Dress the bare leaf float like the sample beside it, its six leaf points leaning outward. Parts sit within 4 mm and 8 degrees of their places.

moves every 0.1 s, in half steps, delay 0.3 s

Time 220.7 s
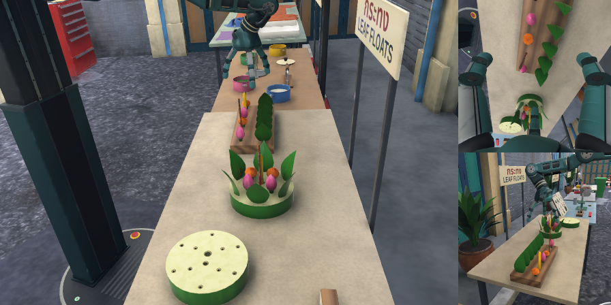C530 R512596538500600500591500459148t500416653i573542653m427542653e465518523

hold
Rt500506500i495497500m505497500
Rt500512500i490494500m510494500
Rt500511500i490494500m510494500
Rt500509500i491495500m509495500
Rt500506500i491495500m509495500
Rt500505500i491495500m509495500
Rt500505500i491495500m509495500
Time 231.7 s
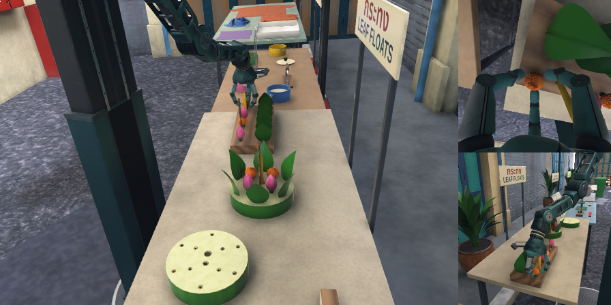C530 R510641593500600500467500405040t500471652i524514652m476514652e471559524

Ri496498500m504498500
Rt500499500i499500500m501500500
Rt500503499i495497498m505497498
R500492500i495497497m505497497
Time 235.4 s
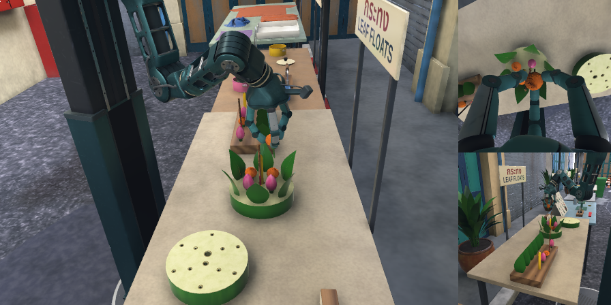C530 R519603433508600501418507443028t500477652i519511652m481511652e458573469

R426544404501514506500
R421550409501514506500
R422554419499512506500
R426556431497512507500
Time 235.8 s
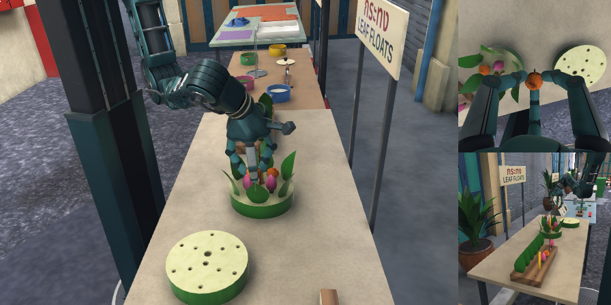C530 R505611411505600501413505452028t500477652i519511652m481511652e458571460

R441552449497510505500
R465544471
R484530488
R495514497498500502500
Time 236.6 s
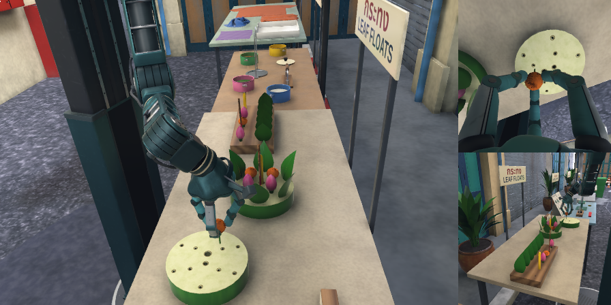C530 R486628392500600501408501461028t500477652i519511652m481511652e453567448

R505506503497500496500
R505510503497500496500
R502512502
R502514502
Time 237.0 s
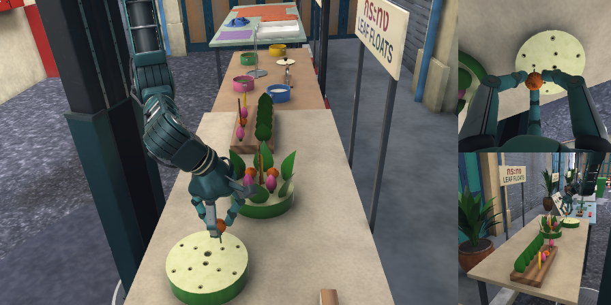C530 R486628392501600500408501461028t500478652i519511652m481511652e453568449

R500514500
R500516500
R500518500
R500516500
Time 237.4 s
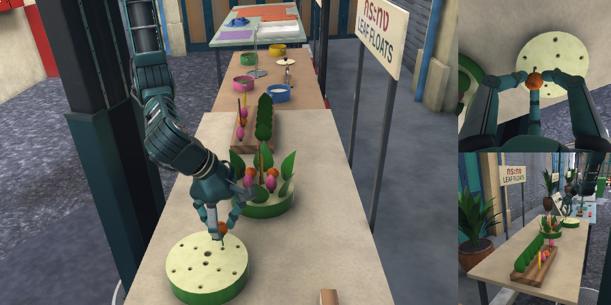C530 R487631392502600499408502461028t500478652i519511652m481511652e453568450

hold
hold
hold
R500510500
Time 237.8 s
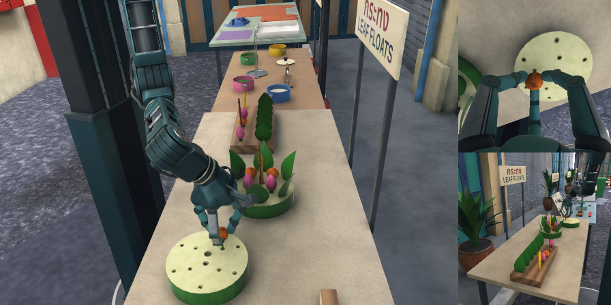C530 R486634392502600499408502461028t500478652i519511652m481511652e453568449

R500520502
R500524500
R500520500
R500512500
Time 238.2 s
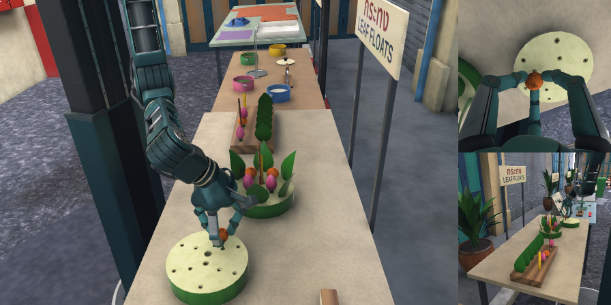C530 R486635392502600499408502461028t500478652i519511652m481511652e453568449

hold
hold
hold
Rt500502499i498499499m502499499
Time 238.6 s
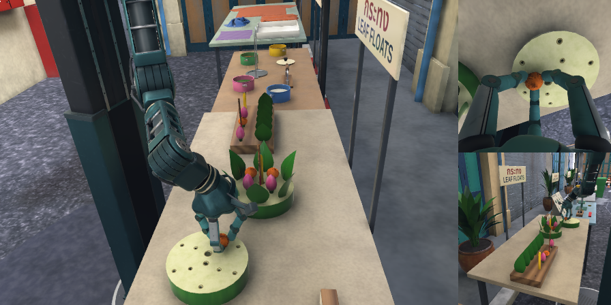C530 R486639392502600499408502461028t500478652i519511652m481511652e453567448

Rt500499500i499500500m501500500
Ri501501500m499501500
Rt500498500i502501500m498501500
Rt500498500i502501500m498501500
Rt500497500i503501500m497501500
Rt500492500i508505500m492505500
Rt500491500i509505500m491505500
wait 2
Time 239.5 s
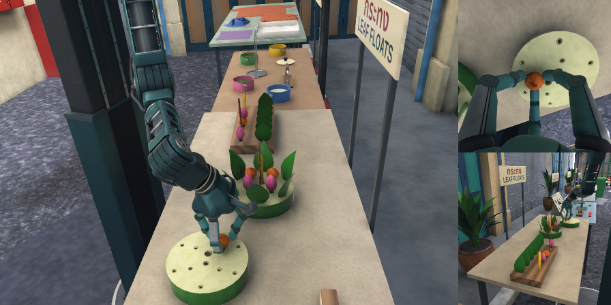C530 R486639392502600499408502461035t500474652i522513652m478513652e453567448

hold
hold
R500488500
R500470500
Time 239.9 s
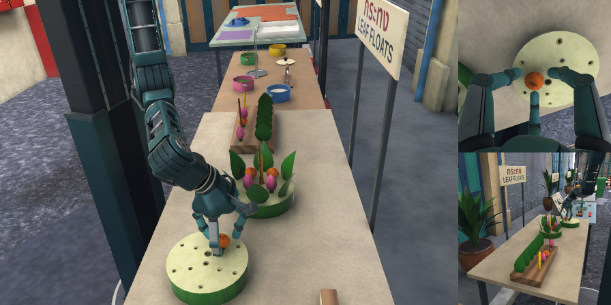C530 R486639392502600499408502461052t500465652i530517652m470517652e453567448

R503456504
R508452511502500500500
R522452527506498499500
R544452548508496501500
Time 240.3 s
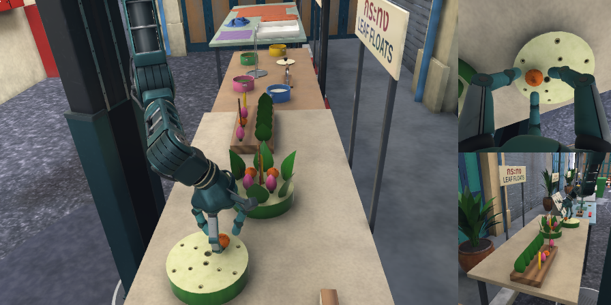C530 R486635392502600499408502461053t500465652i530518652m470517652e453568449

R563450565509496503500
R575446575509498505500
R581442578507498505500
R581440578503498506500
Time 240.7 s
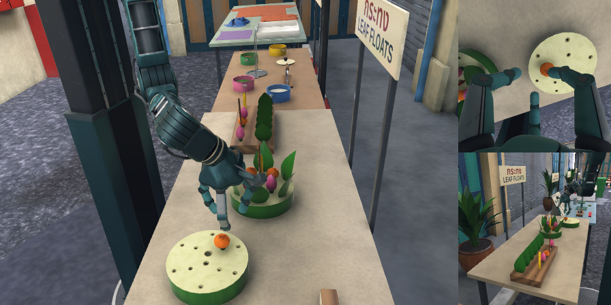C530 R495623402502600504409503459053t500465652i530518652m470517652e455569454

R577438579501498506500
R574438581501498504500
R569444588501498504500
R562450597501494504500
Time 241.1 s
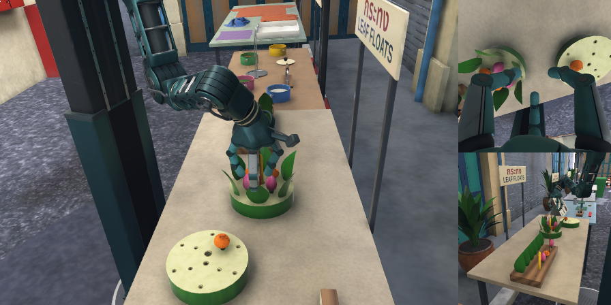C530 R509612416497600506409500458053t500465652i530518652m470517652e459570459

R551460607503490504500
R539474615505488505500
R523490622507486505500
R510504624509484505500
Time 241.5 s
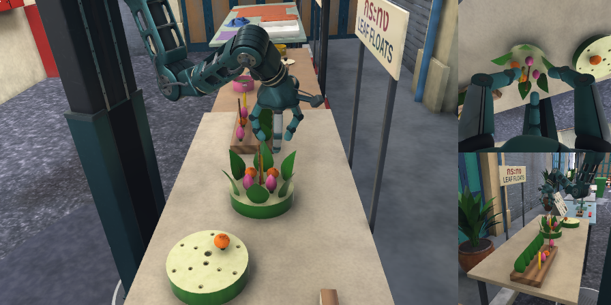C530 R523600436494600505411497455053t500465652i530518652m470517652e465570464

R497518624509484507500
R487528622509486507500
R480536619509488505500
R474542616507488503500
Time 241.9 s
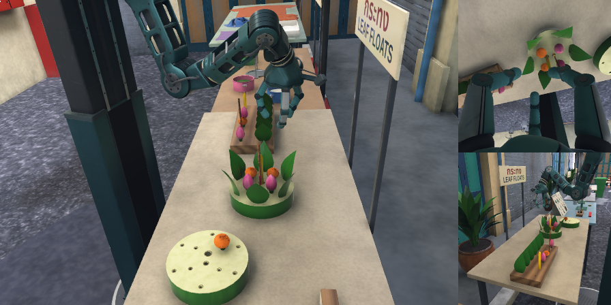C530 R527599462489599508416495445053t500465652i530518652m470517652e466571472

R467548611506490501500
R460552608506492499500
R454554605506492497500
R449556601505490495500
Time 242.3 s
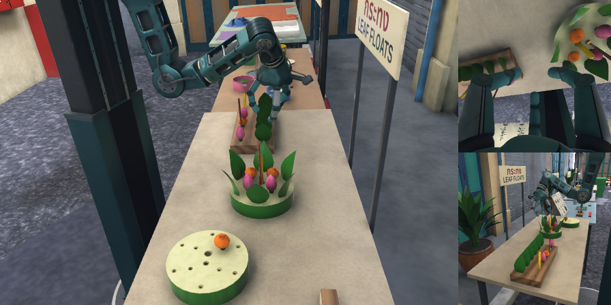C530 R522607488484598511422494437053t500465652i530518652m470517652e459574480

R444556592503490495500
R443556584504488497500
R450550567504490497500
R463542544504492497500
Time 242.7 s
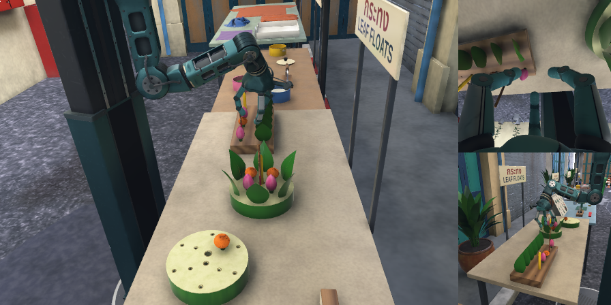C530 R512618510485598513427497432053t500465652i530518652m470517652e445575483

R479530522504496499500
R493514507
hold
hold
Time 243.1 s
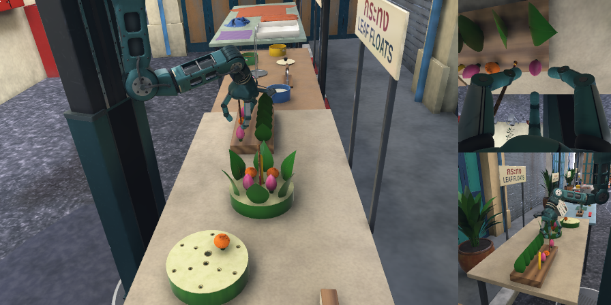C530 R502629522485598513432500427053t500465652i530518652m470517652e436574480

R500528500500498500500t500501500i498499500m502499500
R500554500t500504500i496498500m504498500
R500556500
R502542500t500504500i496498500m504498500
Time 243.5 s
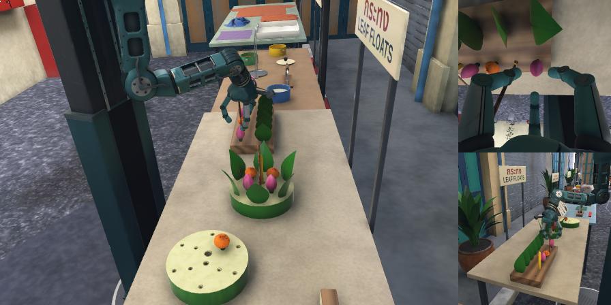C530 R502629523485598514432500427053t500465652i530518652m470517652e436574480

R502522500t500504500i496498500m504498500
Ri496498500m504498500
R500500500t500504500i496498500m504498500
Rt500503501i496498500m504498500
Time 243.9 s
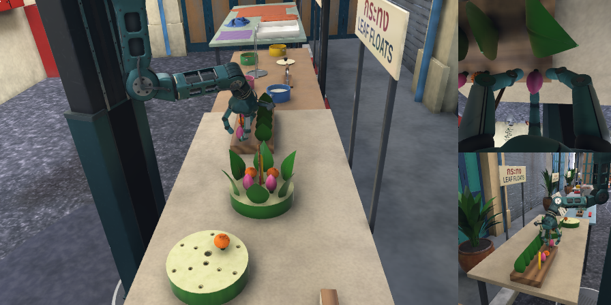C530 R502640522485598514432500427042t500470652i526515652m475515652e437575480

Rt500504501i496498500m504498500
Rt500504500i496498500m504498500
Rt500505500i496497500m504498500
Rt500505500i496497500m504498500
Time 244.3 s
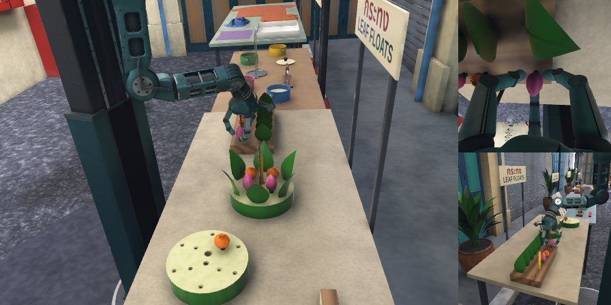C530 R502640522485598514432500427034t500474652i522513652m478512652e437575480

Rt500501499i498499499m501499499
Rt500504498i494497497m505497497
R500498500m506497497
R500482500
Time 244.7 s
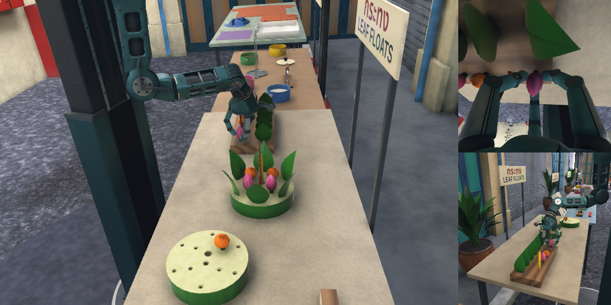C530 R502640522485598514432500427027t500478653i519511653m481511653e437575480

R500464500
R500452498
R503448491
R513444470498506500500
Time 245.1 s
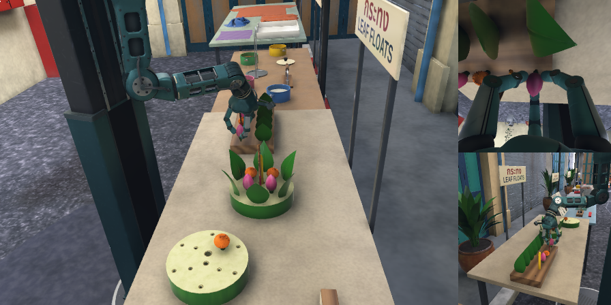C530 R502638522485598514432500427026t500478652i518511652m482511652e436574480

R525442443496514501500
R540440419496520499500
R549442403497524496500
R554444394499524492500
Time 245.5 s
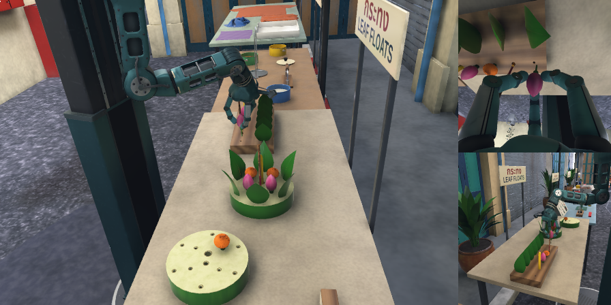C530 R503626518486598514430500429026t500478652i518511652m482510652e436574480

R553446390498524488500
R551448389500524488500
R545452386502524488500
R536458381502524486500
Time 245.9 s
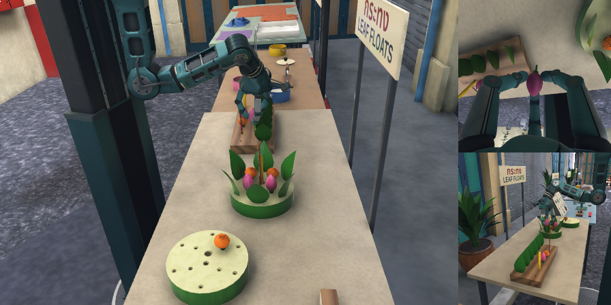C530 R516613495494599515418504444025t500478652i518510652m482510652e441575483

R527462374500524488500
R512470373500522490500
R500478370503522491500
R482488371503522495500
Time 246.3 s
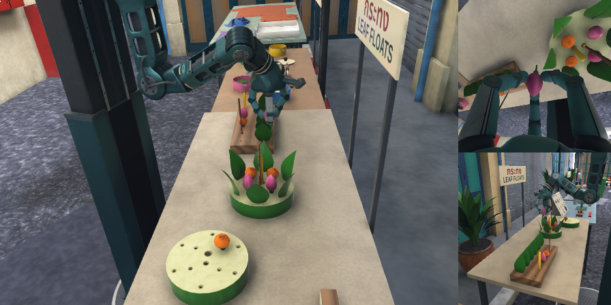C530 R523604473505598517410512457025t500478652i518510652m482510652e448575482

R470496373504522499500
R456506377502520502500
R445516381503518504500
R435524387503516506500
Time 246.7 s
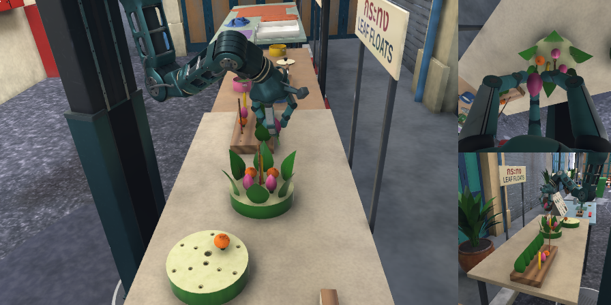C530 R522600443513597519405518475025t500478652i518510652m482510652e456573471

R430528394501514508500
R425532399499514508500
R421534401499512508500
R418536406500510510500
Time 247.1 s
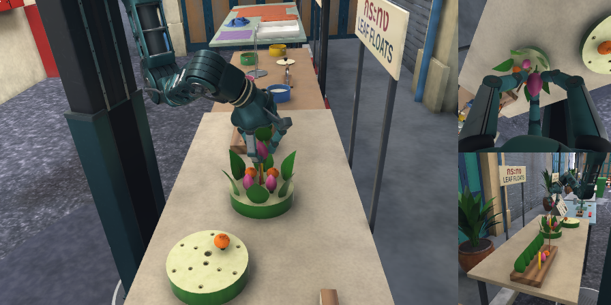C530 R509605418512597520402515487025t500478652i518510652m482510652e456571460

R415538408500508510500
R413540411500508510500i496497498m503498498
R410540415500508510500
R413542427500506510500
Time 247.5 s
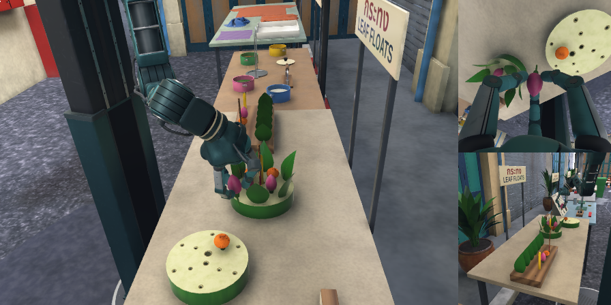C530 R494611400509598520401510494025t500478652i518510652m482510652e454569452

R422544442502506510500
R445542462501504508500
R471536482501502506500
R489522496
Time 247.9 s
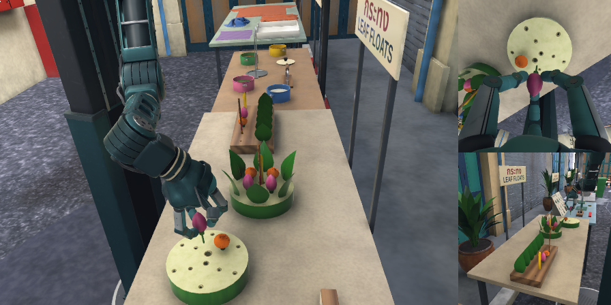C530 R475620383503598520400503499025t500478652i518510652m482510651e450562438

hold
R502500500
hold
R500500500
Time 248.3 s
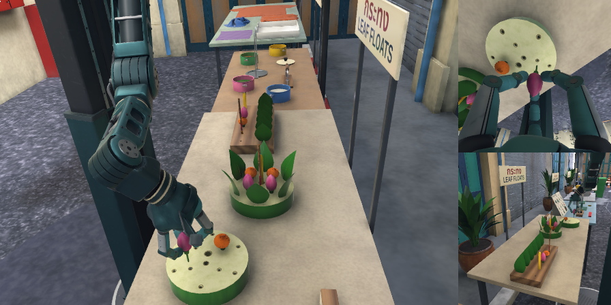C530 R469627379500598521400500501025t500479652i518510652m482510651e448558431

R500502500
R502510502496500501500
R502518502492500499500
R503522504492500499500
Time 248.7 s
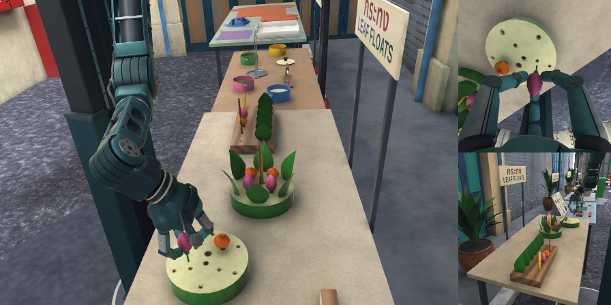C530 R469627379500598521400500501025t500479652i518510652m482510651e448558431

R500520502496500501500
R500520500t500504498m503497499
R500518498
R500510498
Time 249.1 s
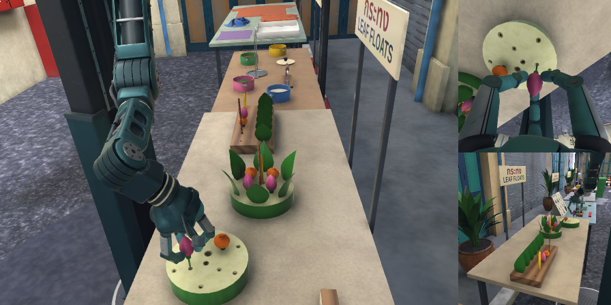C530 R470630379500599517400500501025t500479652i518510652m482510651e448559434

hold
hold
R500500502
R500502502
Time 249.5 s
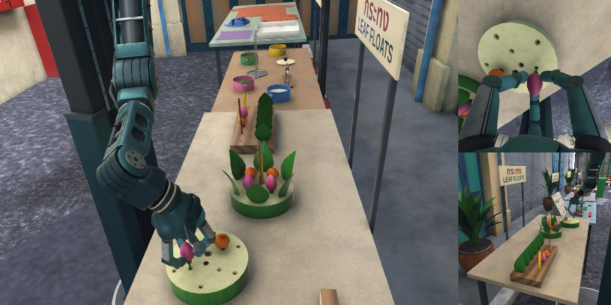C530 R470633379500599517400500501025t500479652i518510652m482510651e448559433

R502510500
R502520498
R500524498
R500520500
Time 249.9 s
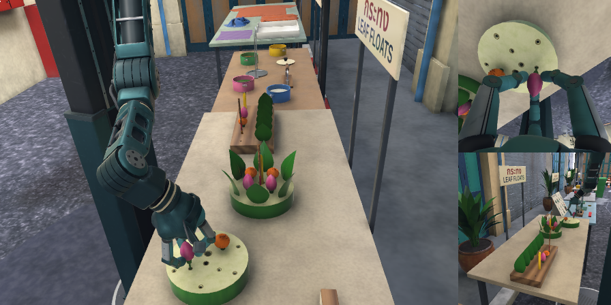C530 R470634379500599517400500501025t500479652i518510652m482510652e448559433

R500510500
R500504500
hold
hold
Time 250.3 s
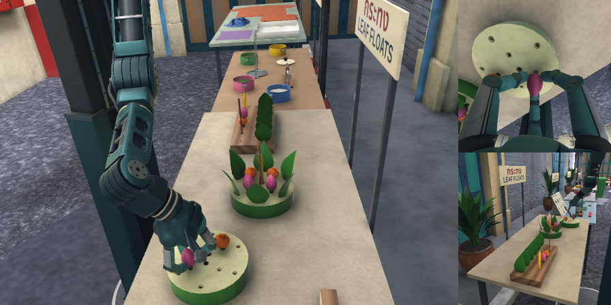C530 R470638379500599517400500501025t500479652i518510652m482510652e448557431

Rt500502499i497498499m502498499
Rt500501500i499499500m501499500
Rt500499500i501500500m499500500
Rt500499500i501501500m499501500
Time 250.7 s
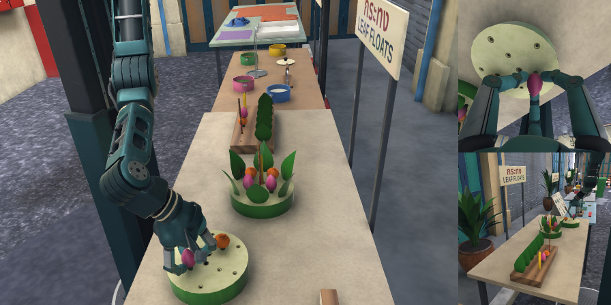C530 R470638379500599517400500501025t500479652i518510652m482510652e448557430

Rt500498500i502501500m498501500
Rt500498500i502501500m498501500
Rt500494500i505503500m495503500
Rt500489500i510506500m490506500
Rt500490500i510506500
Rt500493500
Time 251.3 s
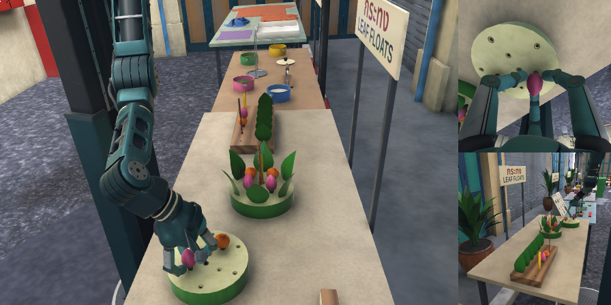C530 R470638379500599517400500501032t500475652i521512652m479512652e448557431

hold
Rm498501500
R500496500
R500480500
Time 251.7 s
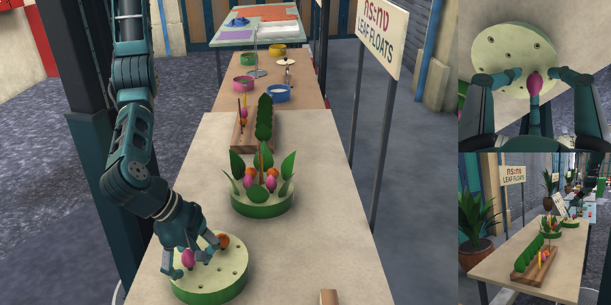C530 R470638379500599517400500501053t500465652i530517652m470517652e448557431

R500460502
R501444504
R503438508
R515442520502492502500
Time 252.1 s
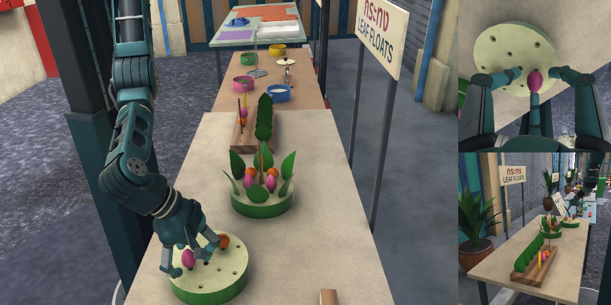C530 R470636379500599517400500501055t500465652i531518652m469518652e448558431

R532448535504484501500
R556454558507478503500
R577460577509474505500
R587466589509474507500
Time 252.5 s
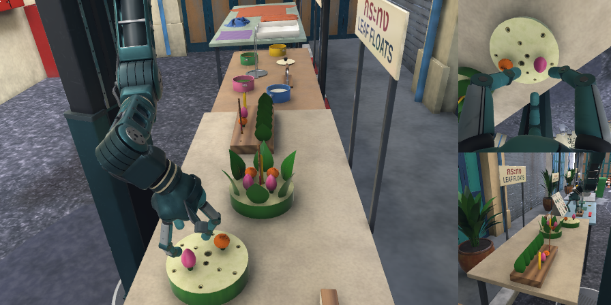C530 R472623382499599517400499497055t500465652i531518652m469518652e448561436

R589468591509476505500
R589470591509480503500
R585472592509482503500
R582474596507482503500
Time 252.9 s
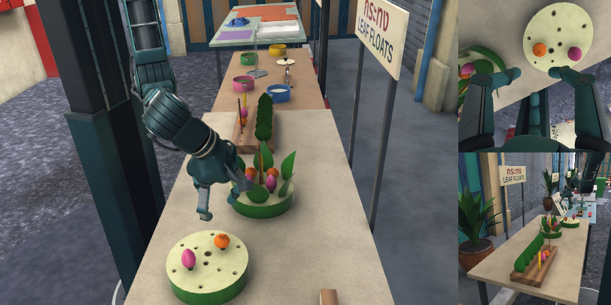C530 R487615398492597521402496479055t500465652i531518652m469518652e455565444

R581474601506482501500
R577474603506482501500
R572476606506480501500
R564478611506478501500
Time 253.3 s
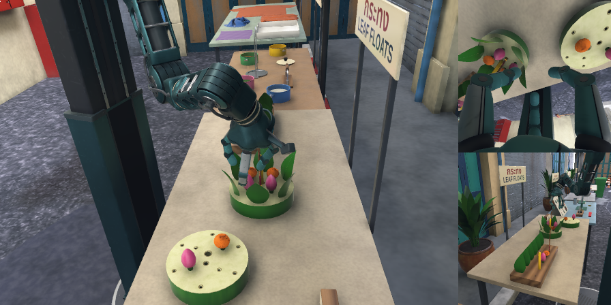C530 R507608422485596524407495464055t500465652i531518652m469518652e464568455

R559482614506476501500
R551484617506474501500
R544486621505470503500
R534486626503468504500
